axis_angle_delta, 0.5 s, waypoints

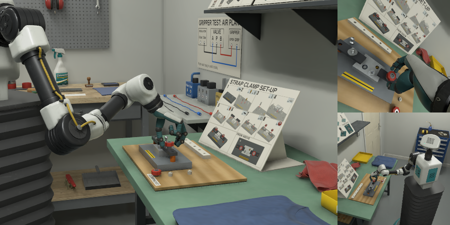R 412 -397 91, -1 -1 -100, 84 -54 0, 37, tips 15 21 125, 24 72 125, 6 72 125, -10 42 62, -22 39 56. Base. Camera -741 -1287 481, 77 60 -19, 61 -79 0

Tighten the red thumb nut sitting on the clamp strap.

position: -0.1 0.2 0.1; rotation: 0.02 0.00 1.00 55.0; gripper: 3.6; thumb: 0.0 0.0 -0.1; index: 0.0 0.0 0.0; middle: 0.0 0.0 0.0; ring: 0.0 -0.1 0.3; little: 0.0 0.0 0.3
base: 0.0 0.0 0.0
